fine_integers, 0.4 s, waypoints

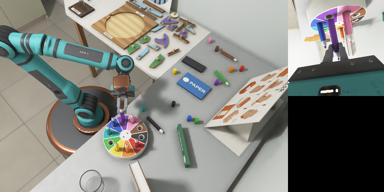R 407 -102 132, 32 -86 -39, 94 35 0, 19. Base. Camera 704 -513 1027, -22 50 -84, 92 39 -1
40731,-10151,13237,11779,16938,-7765,1905,0,0,0

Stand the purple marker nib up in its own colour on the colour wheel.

40700,-10122,10878,11779,16943,-7766,1313,4,-5,1
